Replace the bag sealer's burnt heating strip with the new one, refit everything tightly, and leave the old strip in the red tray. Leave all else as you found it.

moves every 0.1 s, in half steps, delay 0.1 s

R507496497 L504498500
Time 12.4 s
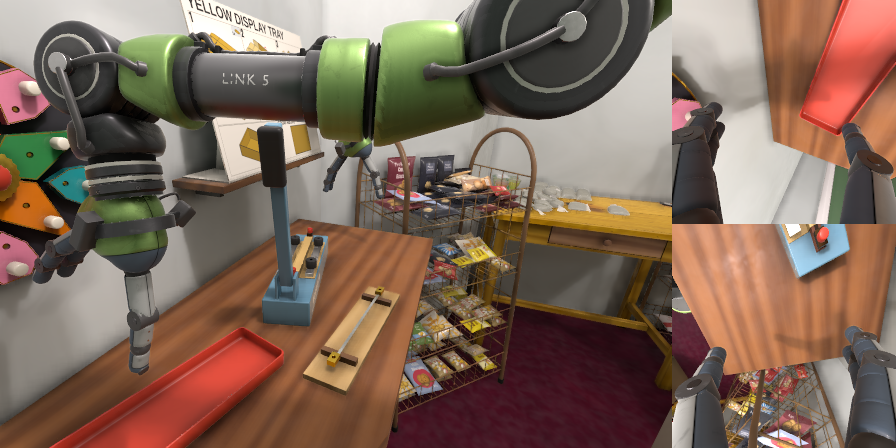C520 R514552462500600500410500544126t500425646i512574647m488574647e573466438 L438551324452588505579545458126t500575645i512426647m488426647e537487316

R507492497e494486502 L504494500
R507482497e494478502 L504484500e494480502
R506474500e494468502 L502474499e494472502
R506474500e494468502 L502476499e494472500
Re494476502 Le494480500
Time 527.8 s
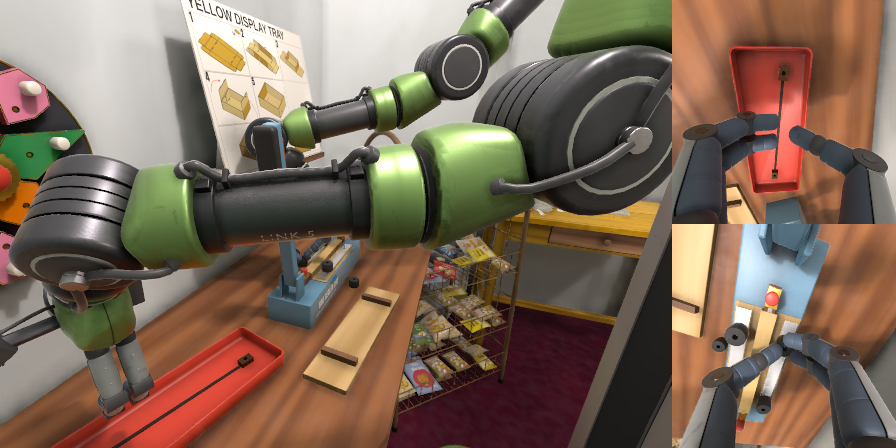C520 R486571402495600501400495498004t500489642i512508644m488513646e552483411 L443573318495600504425493565009t500514629i512487631m488487631e544501312

R503502503501546502500
R502502506500544500500
R502502506500532500500
hold
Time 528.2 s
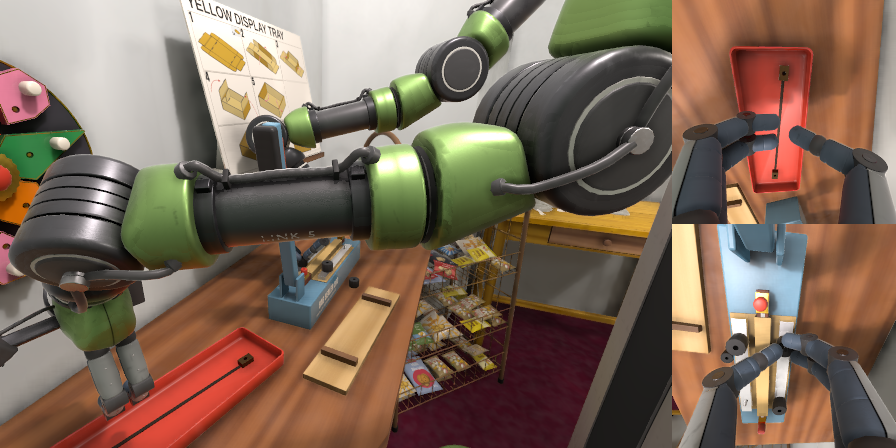C520 R486570402495600503402495521003t500490642i512506644m488514646e553484412 L443573318495600504424493565009t500514629i512487631m488487631e544501312

hold
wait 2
Lt500501501i500499501m500499501
Lt500512510i500489509m500489509
Lt500534518i500467518m500467518
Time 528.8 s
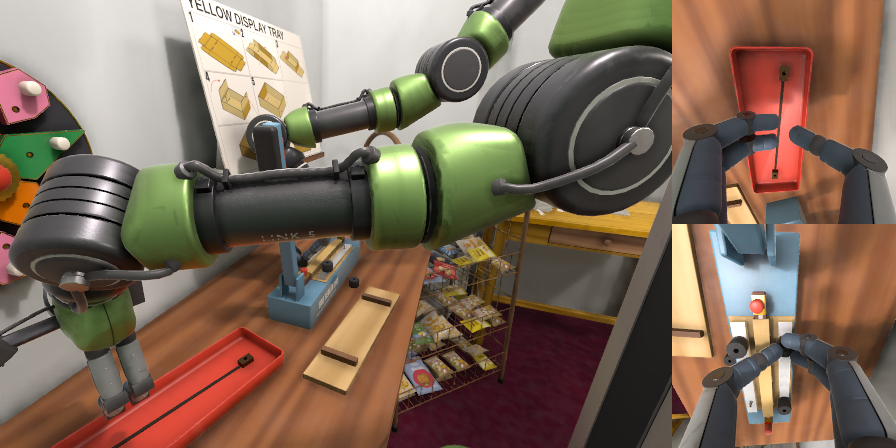C520 R486570402495600503403495525003t500490642i512506644m488514646e553484412 L443573318495600504424493565010t500514630i512487631m488487631e544501312

Lt500549516i500448516m500448516
Lt500549507i500451507m500451507
Li500468499m500468499
Lt500516497i500485497m500485497
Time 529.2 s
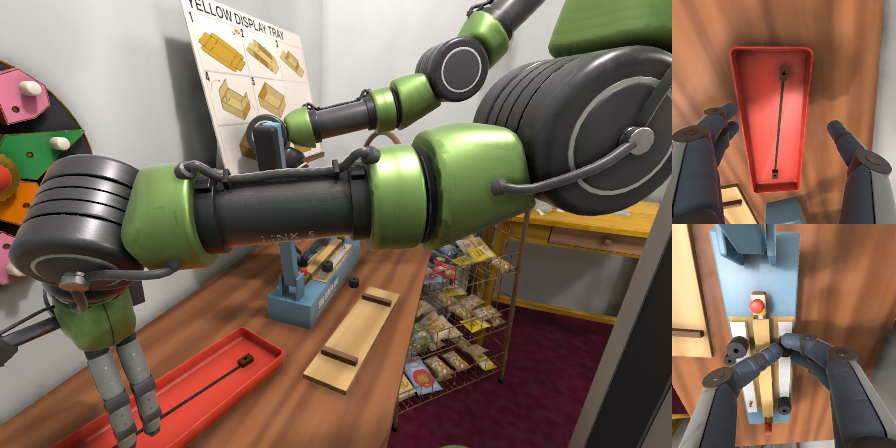C520 R486570402495600503403494525003t500490642i512506644m488514646e553484412 L443573318495600504424493565112t500565648i512435649m488435649e544501312

hold
hold
R502502508498504501500t500517492i500491495m500483493 Lt500494500i500506500m500506500
R503502510496508501500t500508497i500499498m500491496 Lt500488500i500511500m500511500
R503504510496520501500t500494502i500510502m500502500 Li500511500m500511500
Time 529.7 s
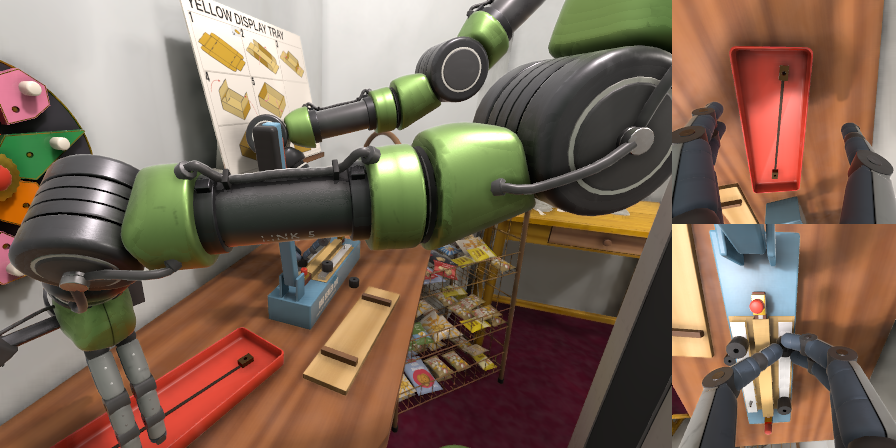C520 R486570402495600503403495525003t500490642i512506644m488514646e553484412 L443573318495600504424493565126t500573646i512428647m488428647e544501312

R503504510498530501500t500488503i500516503m500508501 Lt500490499i500510499m500510499
R502504508500540500500t500486504i500518504m500509502 Lt500490499i500510499m500510499
R504504505500542500500t500485504 L507498504500502500500t500489499i500510499m500510499
R502494501498532501500t500492502i500505501 L530498516498510501500t500488500i500511500m500511500
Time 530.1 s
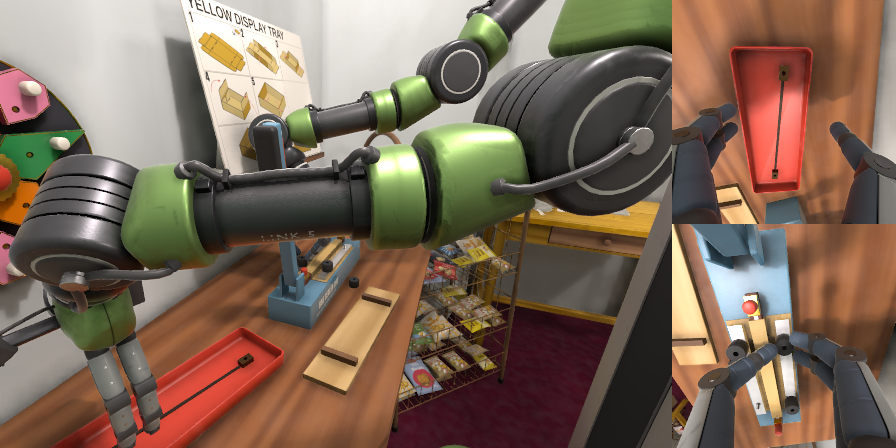C520 R486571403496600503408495539020t500481644i512518646m488519646e554485414 L443573318495600504425493565099t500559646i512442647m488442647e544501312

R504486499t500499500i500501500m500501500 L561498530498522501500t500487500i500512500m500512500
R504478499 L598496548496540501500t500487500i500513500m500513500
R504474501501502502500t500503499 L625496563496552501500t500488500i500512500m500512500
R504480501501512502500 L641496575496558501500t500488500i500512500m500512500
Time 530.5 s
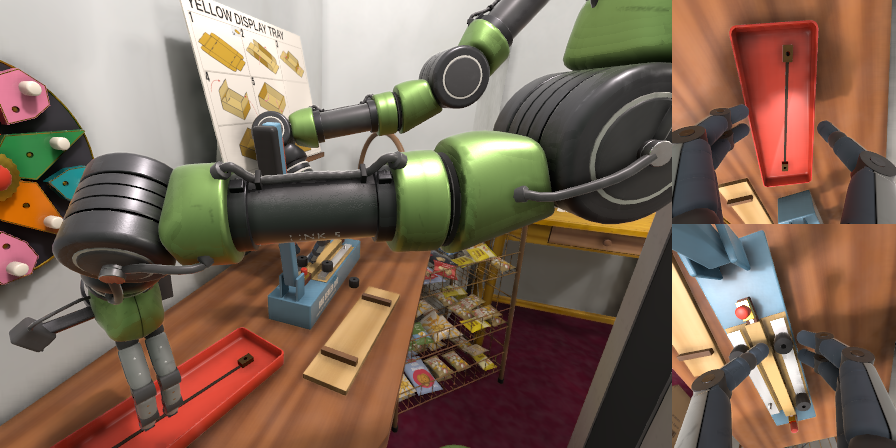C520 R486570403496600503415495552030t500475646i512523647m488522647e556487415 L451573323495600504432494573071t500544645i512456647m488456646e551504313

R504486501500522500500 L647496582497560503500t500488500i500512500m500512500
R503478503498530501500 L648498586497556505500t500488500i500512500m500512500
R504466507499536502500 L646500591497552505500t500496500i500504500m500504500
R506460513497554505500 L639504597498544507500t500496499i500503499m500503499
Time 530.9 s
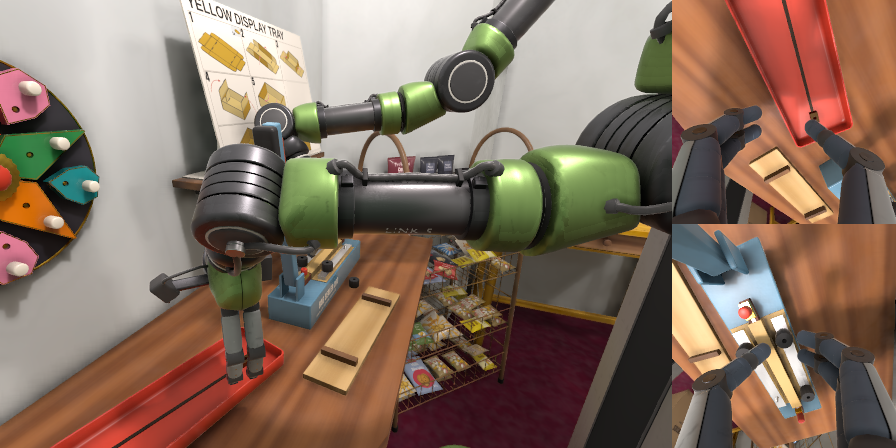C520 R486566403496600503420495560029t500477645i512523647m488522647e558489415 L475573336494600503461495592043t500530645i512469647m488469647e571507315

R509460518497574505500 L632504603496538507500t500497500i500503500m500503500
R514460525495588504500 L621508612496532507500t500496500i500505500m500505500
R518454532494596502500 L606510621495528506500
R527436542493598498500 L587514631497526503500t500499500i500501500m500501500
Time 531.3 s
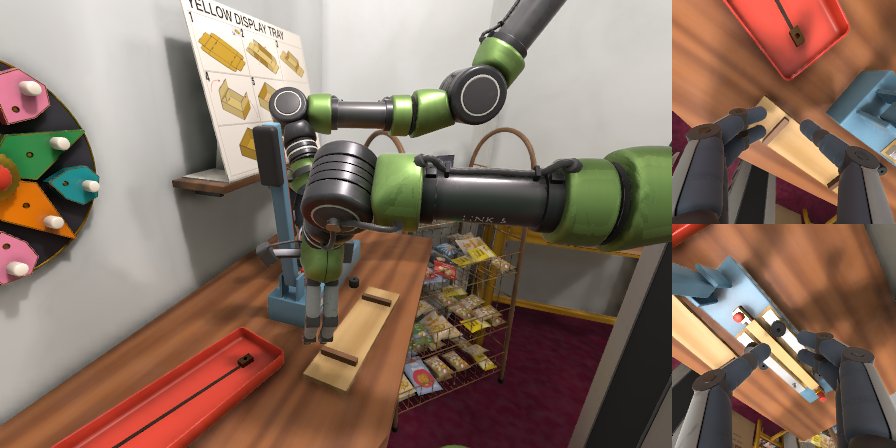C520 R487560405495600504449494586029t500477645i512523647m488522647e567495418 L497574353490599502485497599035t500526645i512474646m488474646e588507311

R533418549492598494500 L568516638496524499500t500495499i500503499m500503499
R535414548492596494500 L549520644494522495500t500499500i500501500m500501500
R532424545494590495500 L536520650491522492500t500496499i500503499m500503499
R527440536495574497500 L522520654493524490500t500502501i500500501m500500501
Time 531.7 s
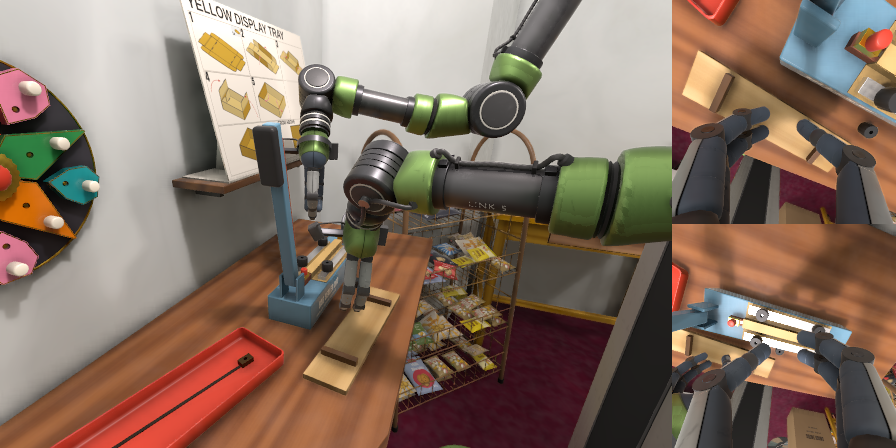C520 R491547413498600502505499600029t500477645i512522647m488522647e579500422 L510577376490599499500501600028t500522645i512477646m488477646e585507308

R521454527498556499500 L514520652492524488500
R513472517499534498500 L507518629494522487500
L503512601497518488500
L503506560
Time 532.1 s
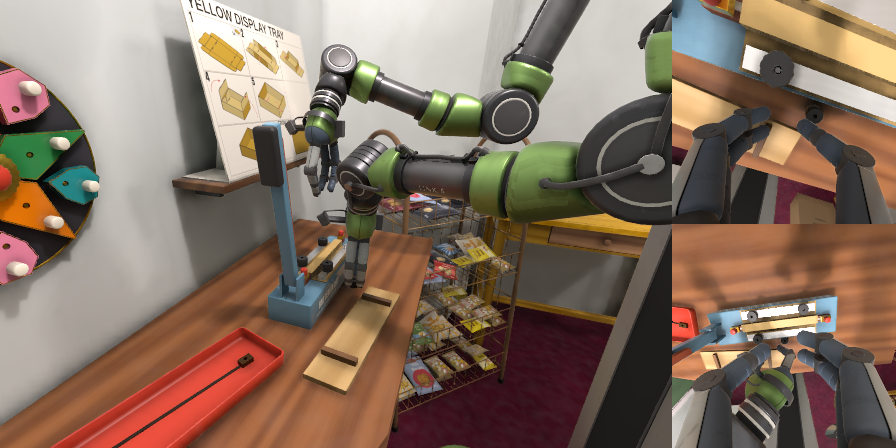C520 R495539418500600500541500591029t500477645i512523647m488522647e586503422 L513580401495600495514506599030t500524646i512477647m488477647e570507322

L502500527501504496500
hold
hold
hold
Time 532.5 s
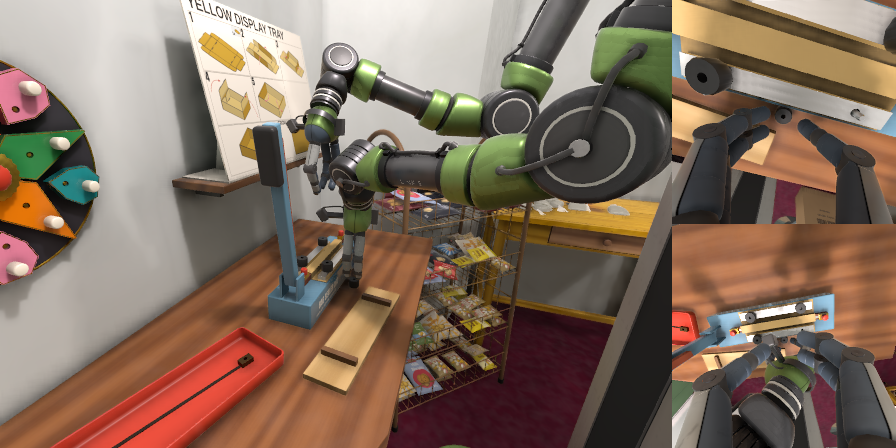C520 R495538419500600500543500590029t500477645i512522647m488522647e586503422 L513581409499600494518506598030t500524646i512477647m488477647e565505329

hold
L500500500
hold
R499498498
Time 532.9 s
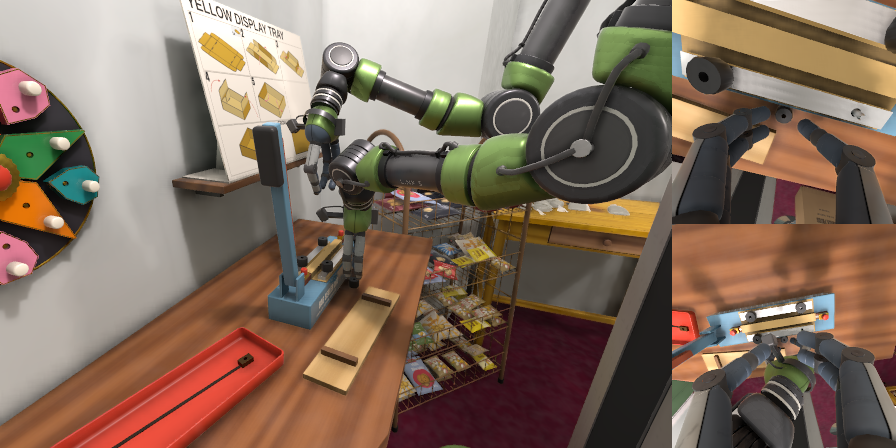C520 R495538418500600500542500591029t500477645i512522647m488522647e586503422 L513581408499600495518505598030t500524646i512477647m488477647e565505329

hold
hold
hold
hold
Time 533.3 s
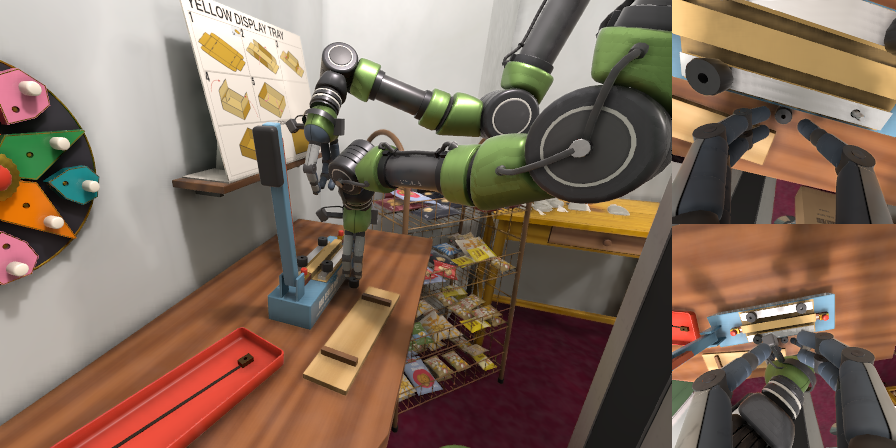C520 R495538418500600500542500591029t500477645i512522647m488522647e586503422 L513581408499600495518505598030t500524646i512477647m488477647e565505329

R502500499 L501510498
L503520497
L501526498
L501526498
L502520499
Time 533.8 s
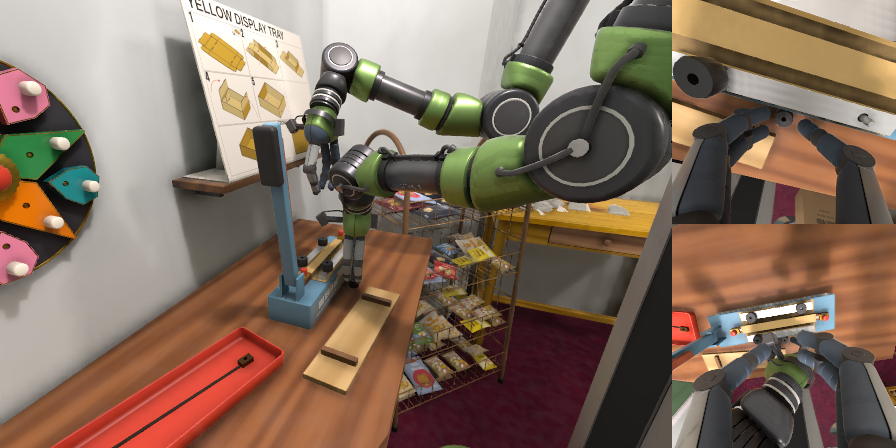C520 R495539418500600500542500591029t500477645i512522647m488522647e586503422 L513584408499600495518505598030t500524646i512477647m488477647e564505329

L502514499
hold
hold
hold
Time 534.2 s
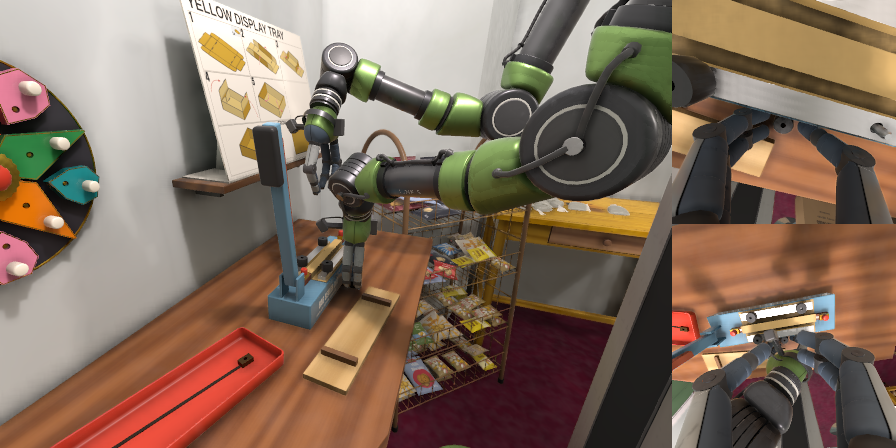C520 R495539418500600500542500591029t500477645i512522647m488522647e586503422 L513587408499600495518506598030t500524646i512477647m488477647e564505330

R511512522500506500500 L502498499t500495500i500505500m500505500
R521526550500514500500 L502498501i500506500m500506500
R534546588500524500500 Lt500494500i500506500
R544560612501530502500 Lt500494500i500506500m500506500
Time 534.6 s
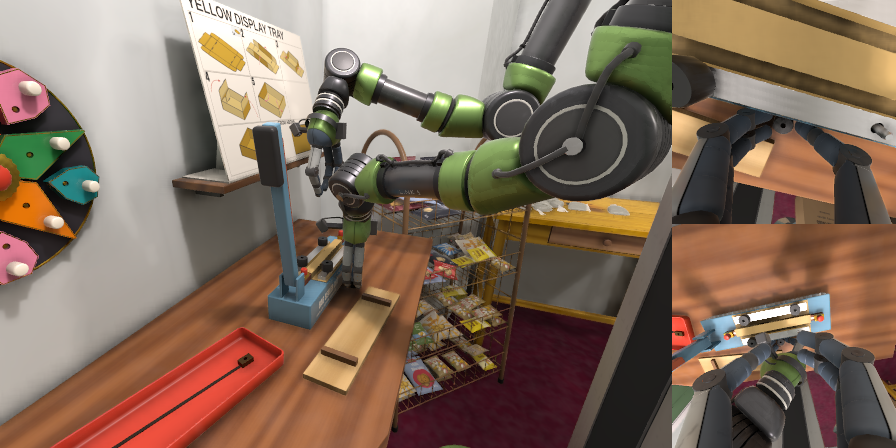C520 R497541423500600500547500588029t500477645i512522647m488522647e587503423 L513587408499600495518505598022t500520646i512481647m488481647e564505330

R550570627500534500500 L502494499t500497500i500503500m500503500
R552572633500534500500 L502486499t500496499i500504499m500504499
R550570633500534500500 L502472499t500492496i500506497m500506497
R548568628502534501500 L504456501t500489495i500509496m500509496
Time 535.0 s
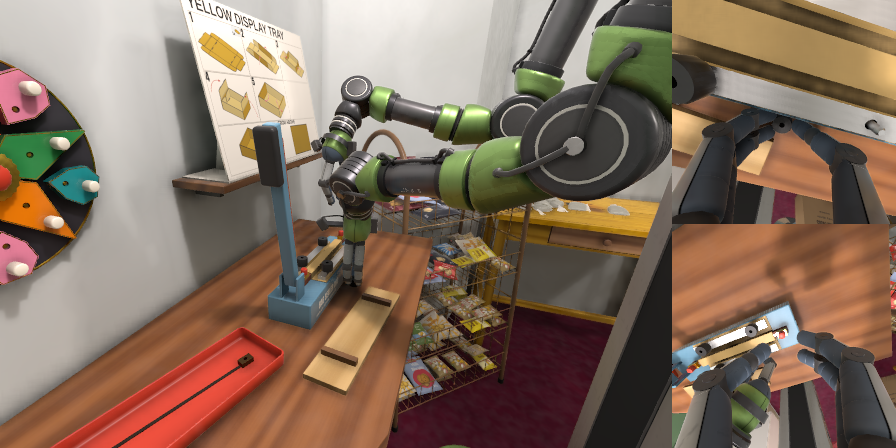C520 R504553445500600499563501578029t500477645i512522647m488522647e595505426 L514586409499600495518505598016t500517646i512484647m488483647e564505330

R542558607502528501500 L512438511502498499500i500508497m500508497
R532544580502522499500 L520426519502492499500
R520524546502512499500 L518418532504482499500m500508498
L508420541504472499500
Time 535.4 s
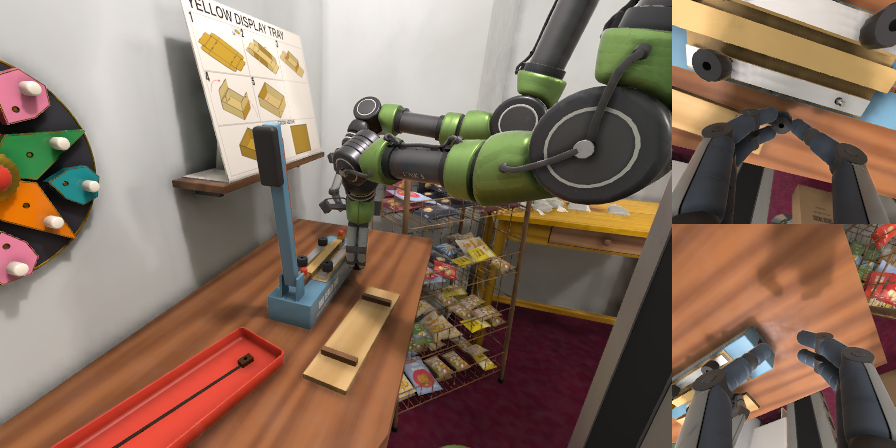C520 R511563463500600499575501567029t500477645i512522647m488522647e598505429 L515575411499600496516504599014t500515645i512485646m488484646e566506329

L489434549502458499500
L472454554499448498500
L463476551498444499500
L459494545496448501500
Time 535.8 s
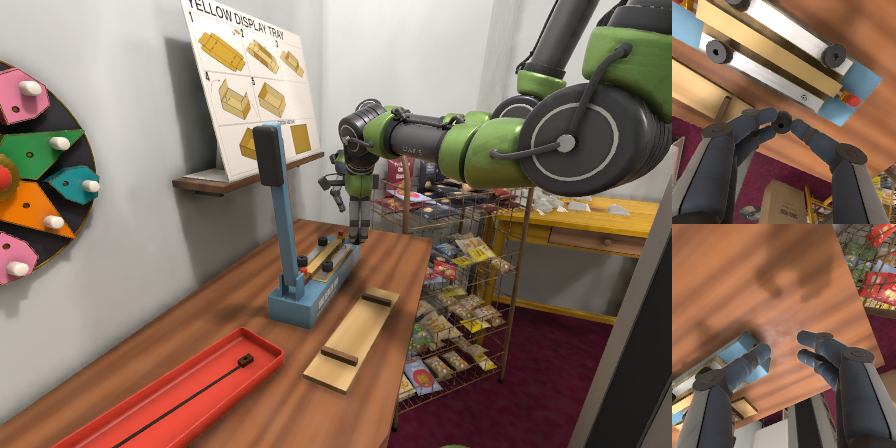C520 R512563464500600500575500566029t500477645i512522647m488522647e598505429 L513565419501600496491504599014t500515645i512485646m488484647e564505332

L471512529496464501500
L484522517499478502500
L493520504
hold
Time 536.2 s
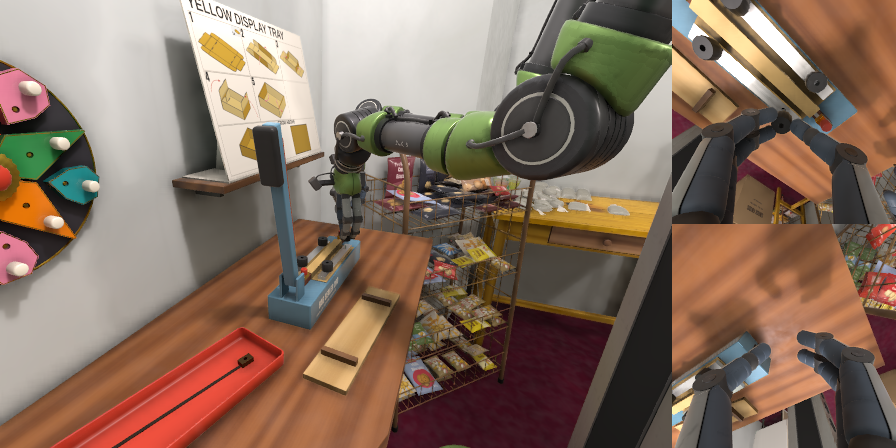C520 R512564464500600500575500566029t500477645i512522647m488522647e598505429 L508567425502600494470506595014t500515645i512485646m488484647e560503339

hold
L501500498
hold
hold
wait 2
